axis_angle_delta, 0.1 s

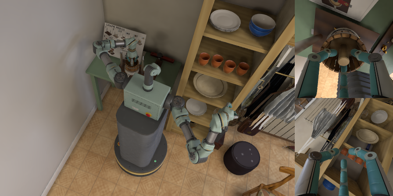R 86 -540 511, 78 -27 -56, 26 96 -11, 30, tips 0 -23 147, 20 11 147, -20 11 147. L 446 339 142, 0 -1 -100, 82 -57 0, 42, tips 0 29 147, 24 -15 146, -26 -15 147. Base. Camera -810 -315 1713, 51 19 -84, 43 -90 6

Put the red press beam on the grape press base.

right position: 0.0 0.0 0.0; gripper: 3.0; thumb: 0.0 0.0 0.0; index: 0.0 0.1 0.0; middle: 0.0 0.1 0.0
left position: 0.0 0.0 0.0; gripper: 4.6; thumb: 0.0 0.2 0.0; index: 0.2 -0.1 0.0; middle: -0.2 -0.1 0.0
base: 0.0 0.0 0.0
